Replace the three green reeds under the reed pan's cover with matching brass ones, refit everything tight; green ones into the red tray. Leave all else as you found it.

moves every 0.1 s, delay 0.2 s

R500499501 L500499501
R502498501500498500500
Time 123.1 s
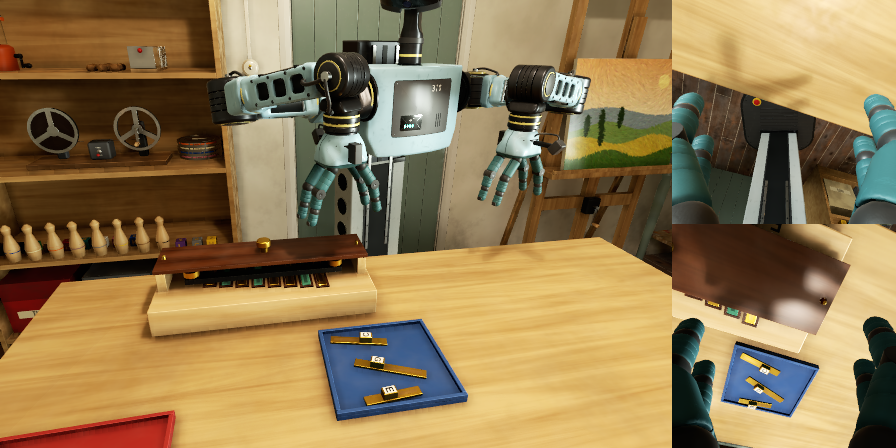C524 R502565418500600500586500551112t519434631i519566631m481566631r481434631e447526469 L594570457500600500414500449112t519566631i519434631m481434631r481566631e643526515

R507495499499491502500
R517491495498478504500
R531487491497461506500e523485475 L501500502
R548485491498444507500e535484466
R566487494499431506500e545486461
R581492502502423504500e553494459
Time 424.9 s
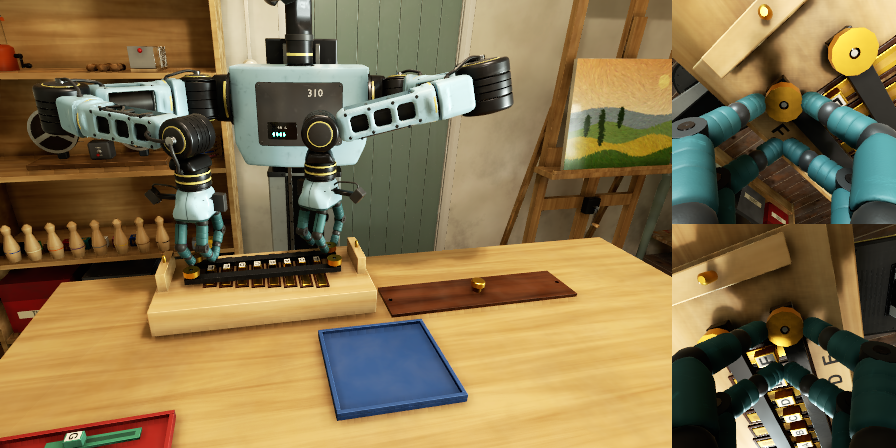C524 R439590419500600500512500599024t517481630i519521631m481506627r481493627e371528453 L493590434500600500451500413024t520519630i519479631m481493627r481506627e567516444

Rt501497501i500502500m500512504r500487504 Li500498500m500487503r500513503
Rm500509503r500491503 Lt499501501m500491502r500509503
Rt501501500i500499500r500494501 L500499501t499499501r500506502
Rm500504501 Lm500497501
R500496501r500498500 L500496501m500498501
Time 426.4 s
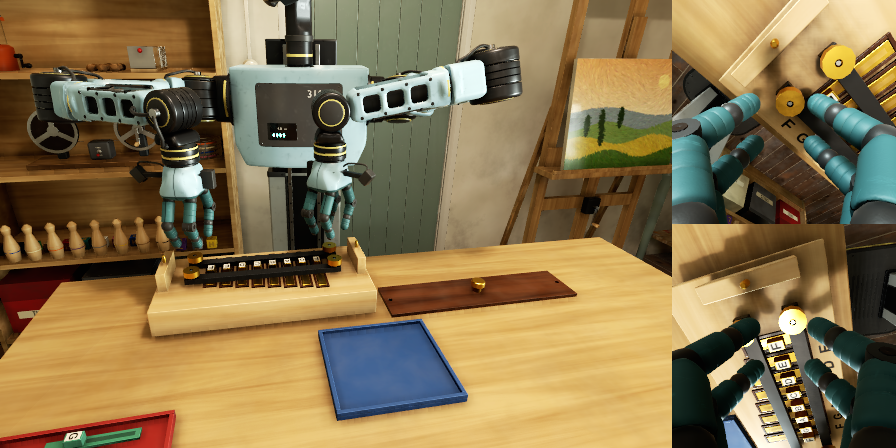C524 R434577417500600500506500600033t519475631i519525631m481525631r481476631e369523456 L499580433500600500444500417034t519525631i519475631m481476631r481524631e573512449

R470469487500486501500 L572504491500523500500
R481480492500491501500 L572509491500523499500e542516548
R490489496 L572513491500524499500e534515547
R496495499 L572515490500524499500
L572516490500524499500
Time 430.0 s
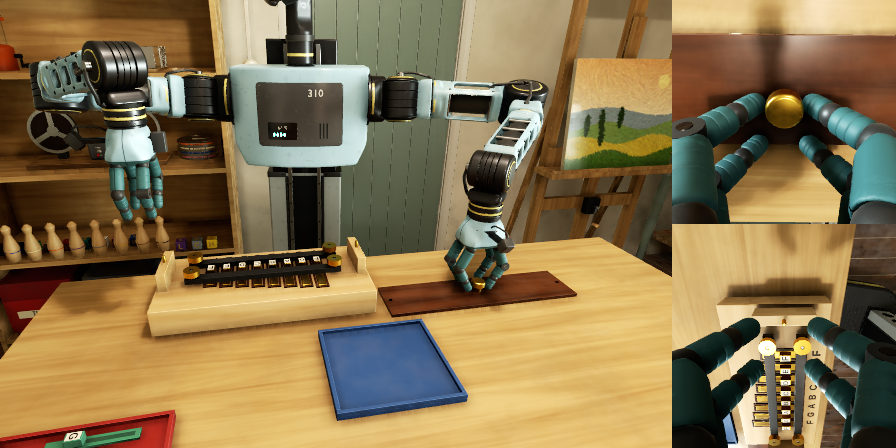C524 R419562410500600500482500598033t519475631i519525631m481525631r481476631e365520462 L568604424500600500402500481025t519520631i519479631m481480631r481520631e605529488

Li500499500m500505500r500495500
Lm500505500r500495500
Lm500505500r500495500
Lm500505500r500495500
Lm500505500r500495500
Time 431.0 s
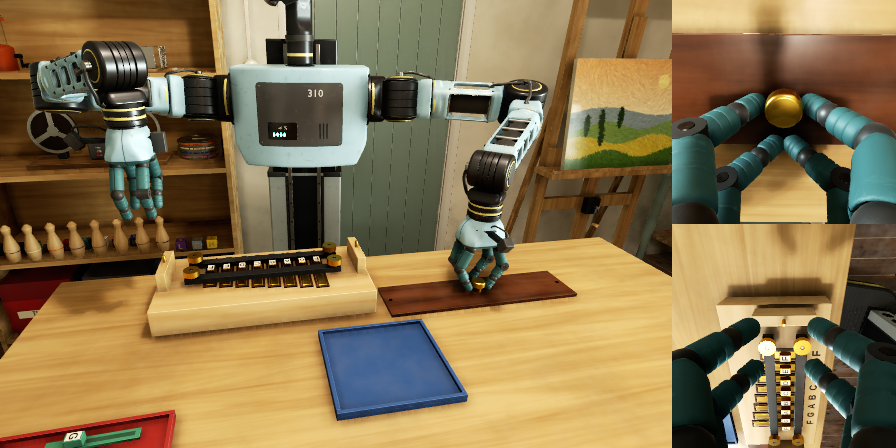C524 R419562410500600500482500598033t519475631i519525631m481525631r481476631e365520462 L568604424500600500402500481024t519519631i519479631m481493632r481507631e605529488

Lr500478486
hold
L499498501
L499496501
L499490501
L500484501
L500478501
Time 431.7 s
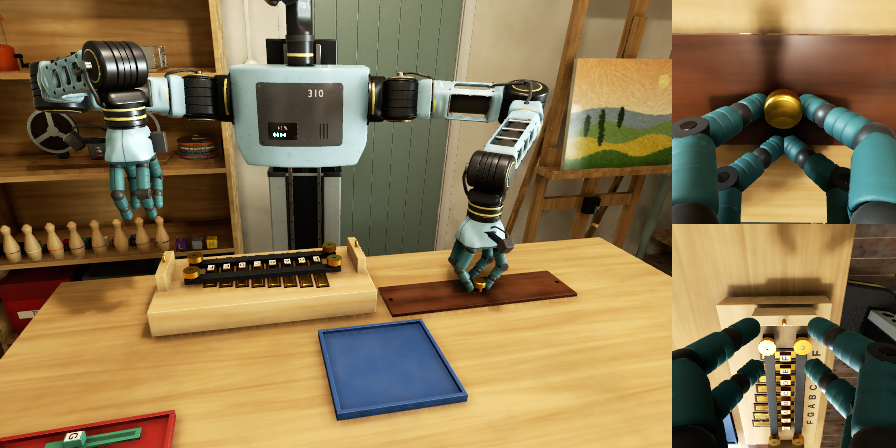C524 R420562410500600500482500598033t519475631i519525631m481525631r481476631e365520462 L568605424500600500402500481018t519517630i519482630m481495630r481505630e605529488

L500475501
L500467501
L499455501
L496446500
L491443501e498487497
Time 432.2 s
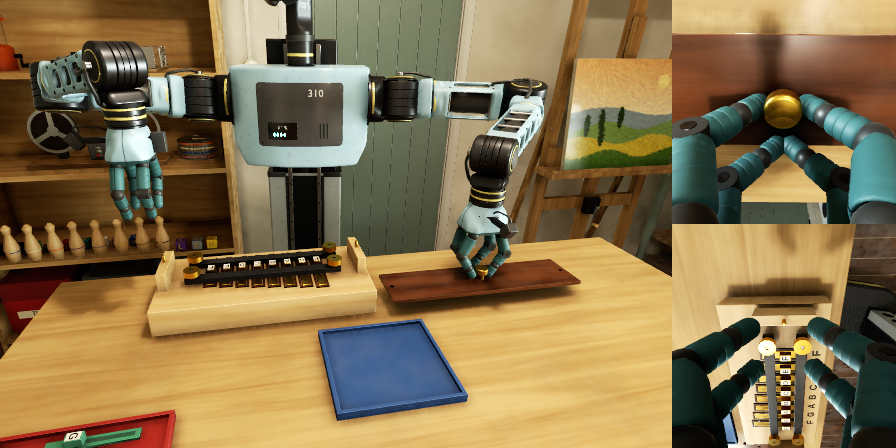C524 R420562410500600500482500598033t519475631i519525631m481525631r481476631e365520462 L569596424500600500402500481018t519517630i519482630m481495630r481505630e605528490

L478451501e496484488
L462465501
L447479501
L437490501
L431495502
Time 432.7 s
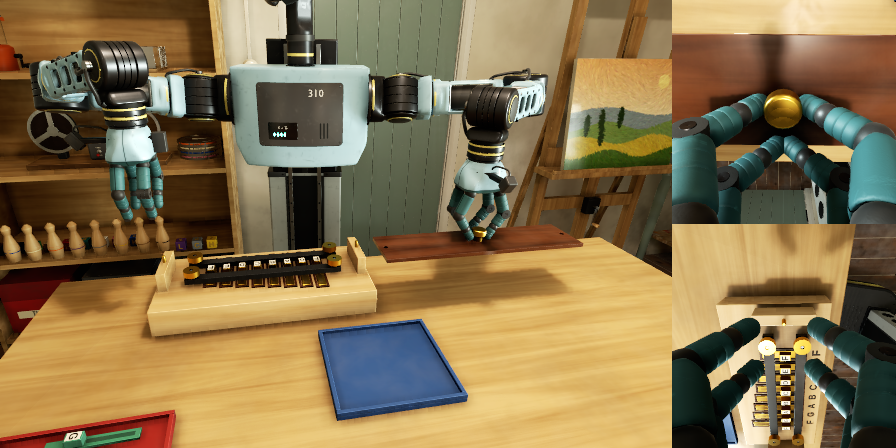C524 R420562410500600500482500598033t519475631i519525631m481525631r481476631e365520462 L563576424500600500402500481018t519517630i519482630m481495630r481505630e605523488

L428498502
L428499502e468482451
L427500502e463483451
L428500502e458483453
L427500503
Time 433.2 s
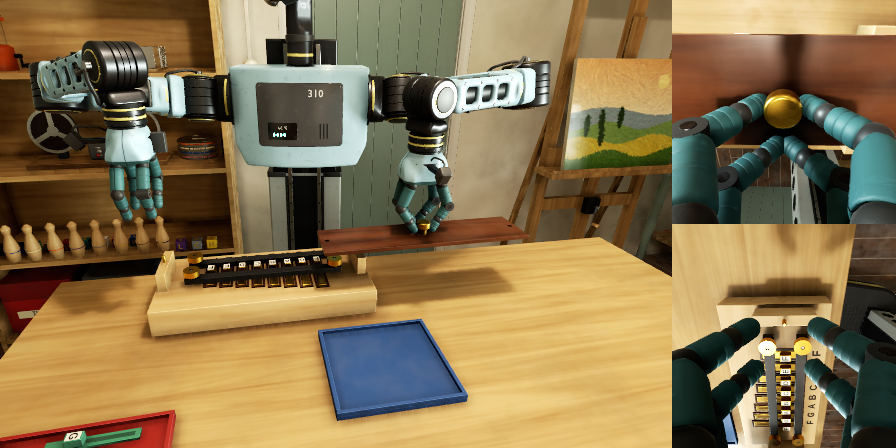C524 R419562410500600500482500598033t519475631i519525631m481525631r481476631e365520462 L536574424501600500402501481018t519517630i519482630m481495630r481505630e596517470

L427499502
L427499502
L427499502
L428500502
L428500502e436497475
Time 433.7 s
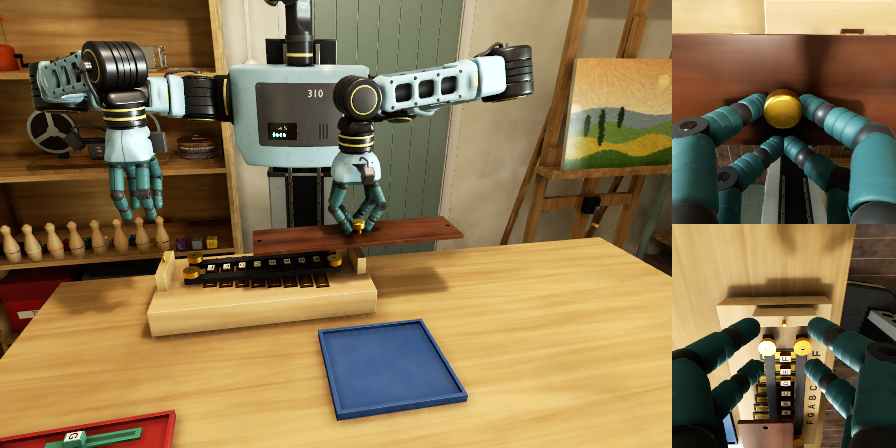C524 R419562410500600500482500598033t519475631i519525631m481525631r481476631e365520462 L506574424501600501402501481018t519517630i519482630m481495630r481505630e577511451

L428500503e435499480
L434501502e439500486
L444504502
L460507501
L477508501
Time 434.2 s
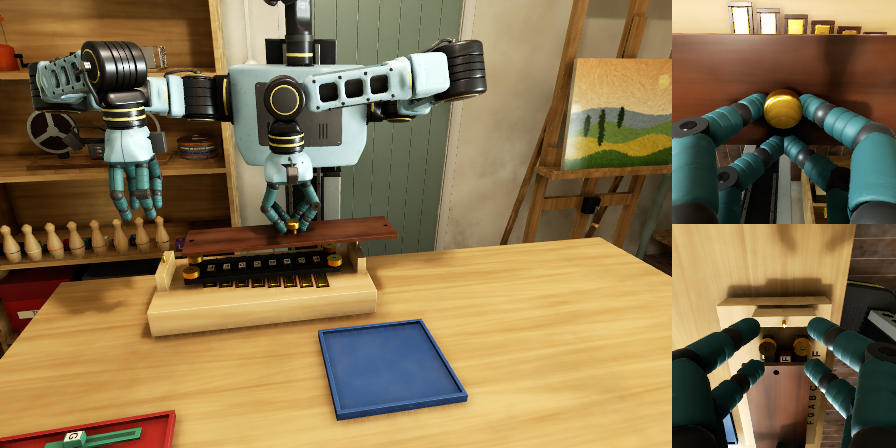C524 R419562410500600500482500598033t519475631i519525631m481525631r481476631e365520462 L477574424501600501402501481018t519517630i519482630m481495630r481505630e551510440

L490507501
hold
R501499501
hold
hold
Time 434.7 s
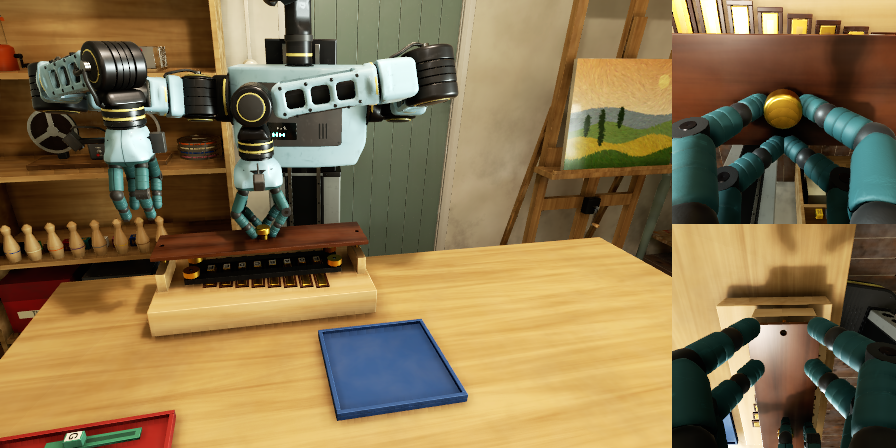C524 R419562410500600500482500598033t519475631i519525631m481525631r481476631e365520462 L466577424501600500402501481018t519517630i519482630m481495630r481505630e541512439

hold
hold
L502499501
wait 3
L501500501500500499500
L501501501500501498500
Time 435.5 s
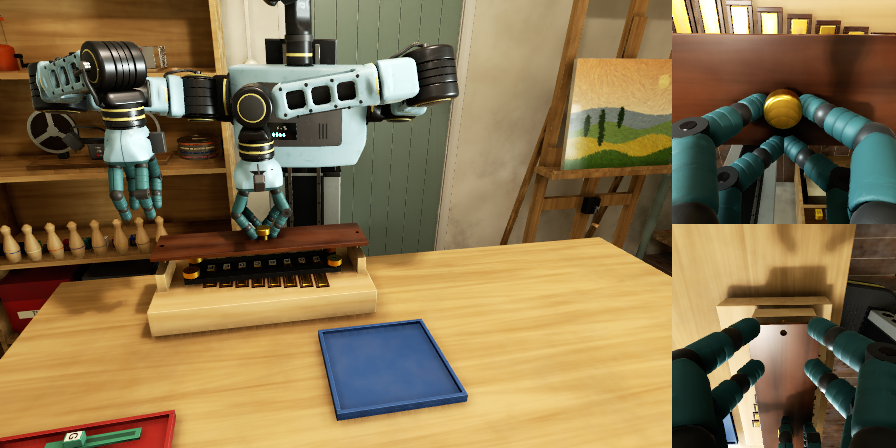C524 R419562410500600500482500598033t519475631i519525631m481525631r481476631e365520462 L466578424500600500402500481018t519517630i519482630m481495630r481505630e541512439

L501503501
L501504501
L501504501
L501505501
L501505502
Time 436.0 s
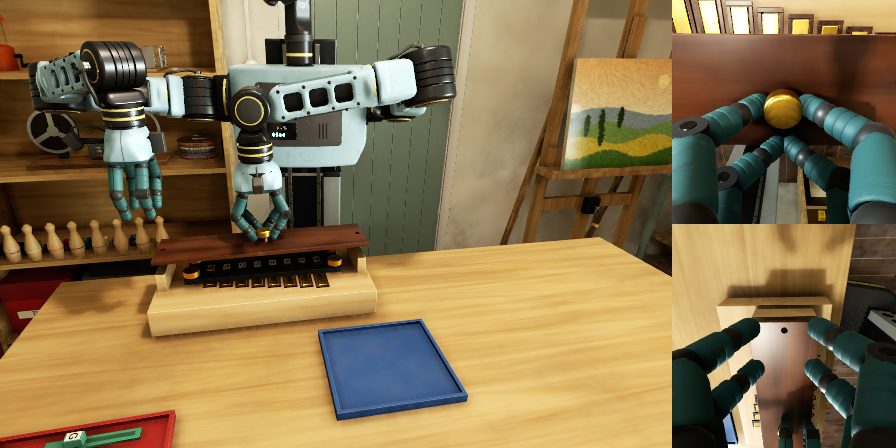C524 R419562410500600500482500598033t519475631i519525631m481525631r481476631e365520462 L466579424502600500402502482018t519517630i519482630m481495630r481505630e540512438

L501506502
L501507501
L501507501
L501507501t500485494i500525488
L501506501
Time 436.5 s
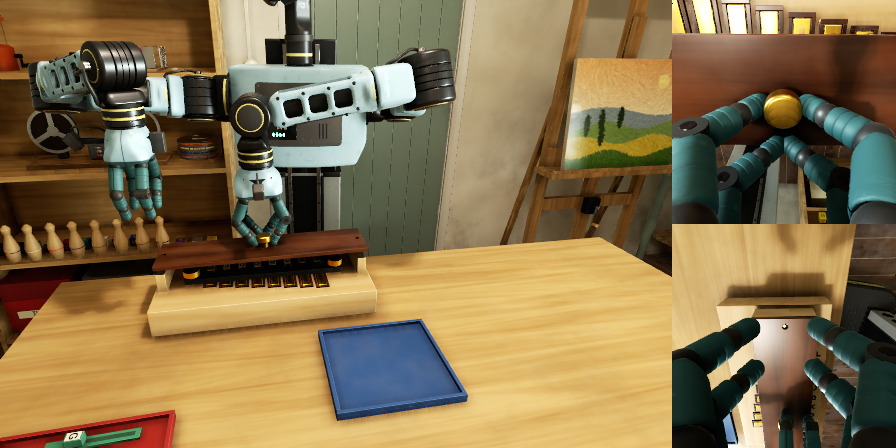C524 R419562410500600500482500598033t519475631i519525631m481525631r481476631e365520462 L466582424502600501402502482018t519517630i519482630m481495630r481505630e539513438

hold
hold
hold
hold
Lt500492498i500514495m500511494r500489494
Lt500501500i500500501m500501500r500501500
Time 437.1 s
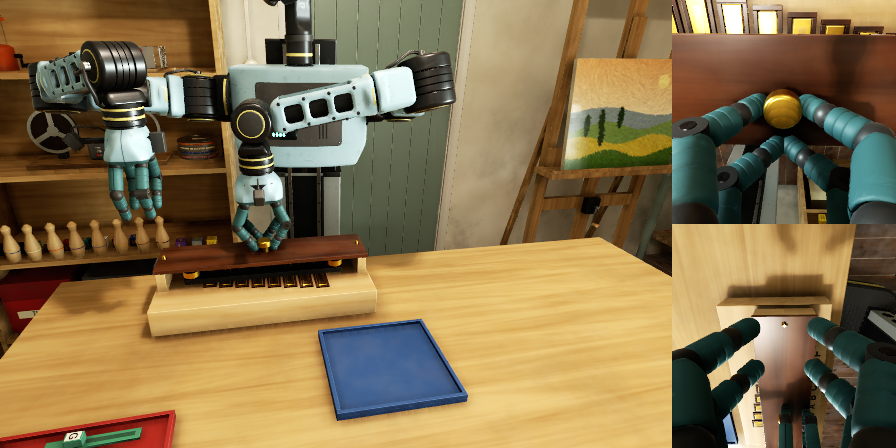C524 R419562410500600500482500598033t519475631i519525631m481525631r481476631e365520462 L466584424502600500402502482019t519516630i519482630m481495630r481505630e540514438

Lt500502500i500498500m500498500r500502500
L501498501t500504500i500496500m500496500r500504500
L501495501t500510500i500490499m500484500r500515500
L501490501t500525500i500477500m500470501r500529501
L501482501t500521501i500480500m500471501r500528501
L502476501t500511500i500489500r500520500
L507476501m500490499
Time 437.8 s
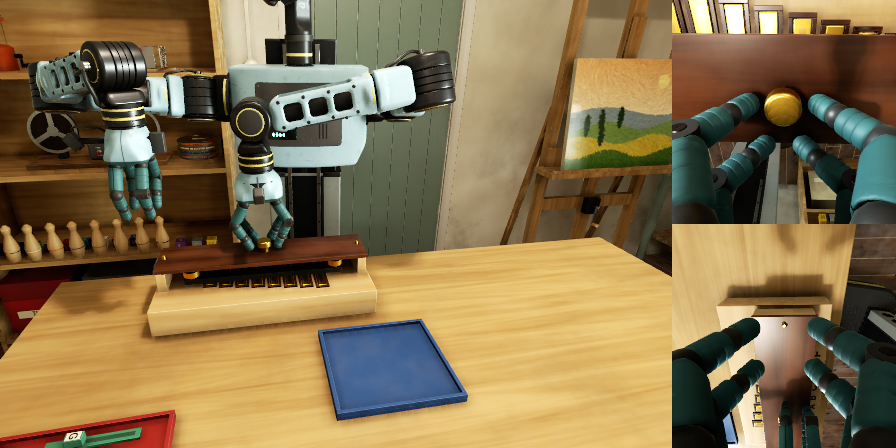C524 R419562410500600500482500598033t519475631i519525631m481525631r481476631e365520462 L466582424502600500402502482043t519530631i519471631m481480631r481520631e539514438

L515478502
L529475503
L543470503500500501500m500499500
L555465504
L562462504
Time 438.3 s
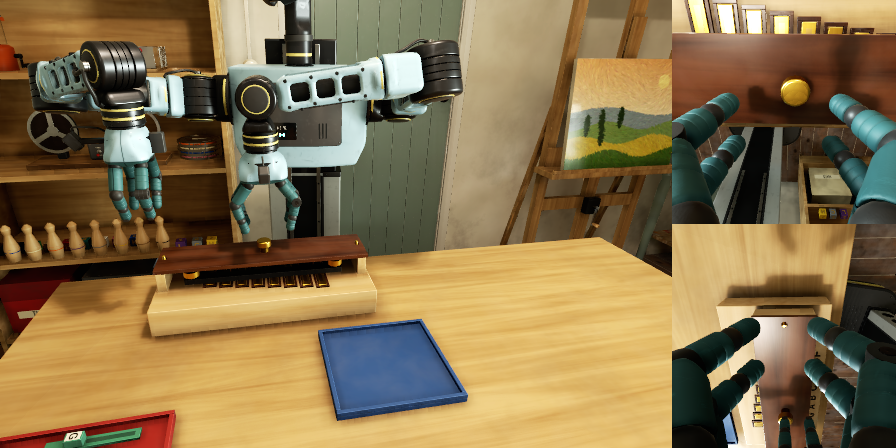C524 R419562410500600500482500598033t519475631i519525631m481525631r481476631e365520462 L470573424502600500402502482065t519541631i519460631m481460631r481540631e544510439

L564463504e557488524
L560465504500500500500e553489527
L549472504e541494523
L536479503e529496518
L521488502501500500500e516500510
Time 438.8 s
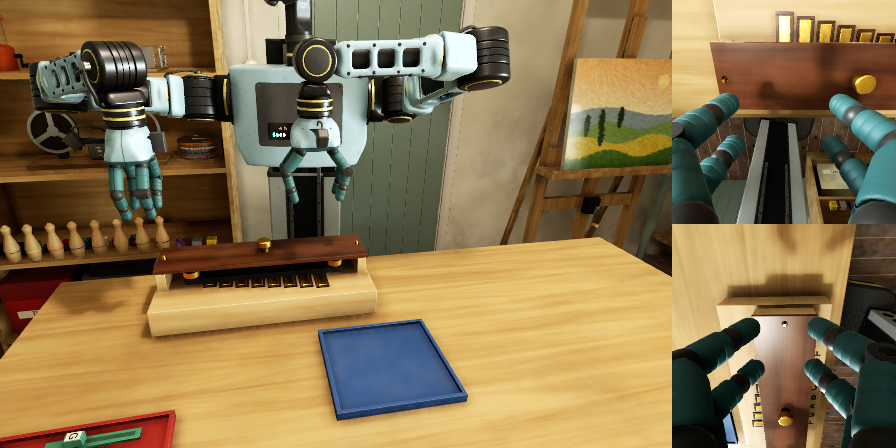C524 R419562410500600500482500598033t519475631i519525631m481525631r481476631e365520462 L494559425500600500402500482065t519540631i519460631m481460631r481540631e567505448

L510494501
hold
hold
hold
hold
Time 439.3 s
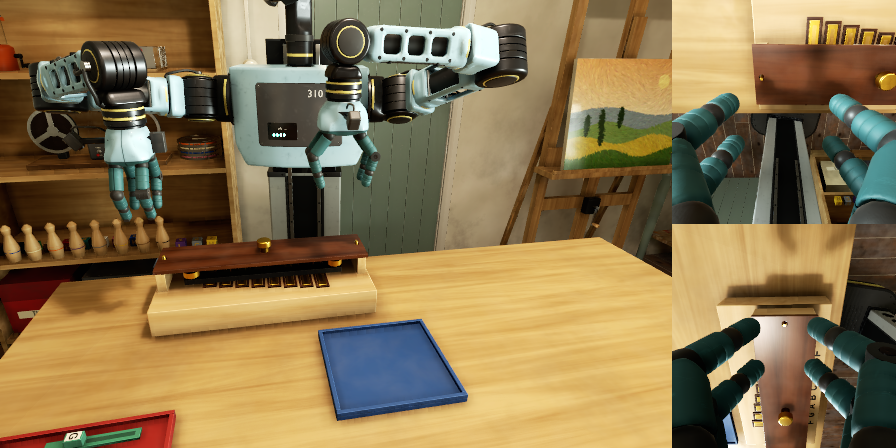C524 R419562410500600500482500598033t519475631i519525631m481525631r481476631e365520462 L503553426499600500402499482065t519540631i519460631m481460631r481540631e575504453

hold
hold
hold
hold
hold
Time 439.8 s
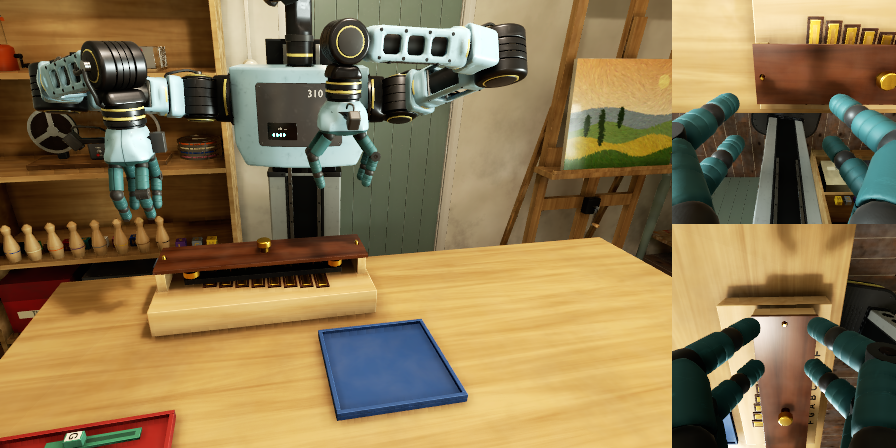C524 R419562410500600500482500598033t519475631i519525631m481525631r481476631e365520462 L503553426500600500402500482065t519540631i519460631m481460631r481540631e575504452

hold
hold
hold
hold
hold
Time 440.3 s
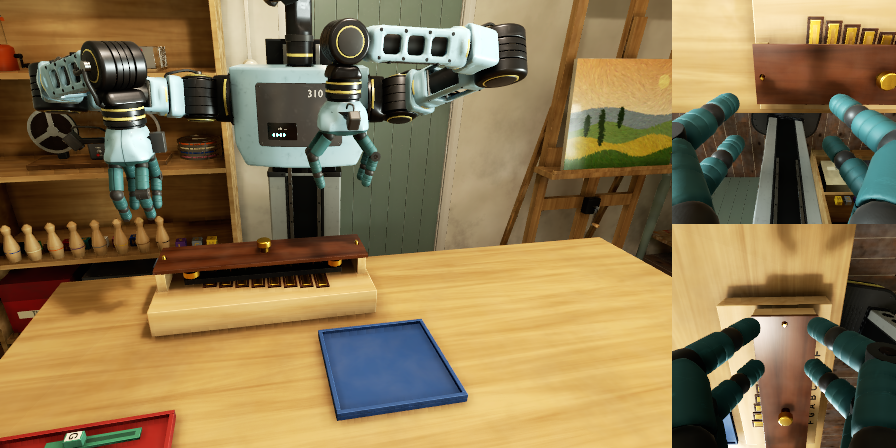C524 R419562410500600500482500598033t519475631i519525631m481525631r481476631e365520462 L503553426500600500402500482065t519540631i519460631m481460631r481540631e575504452

done
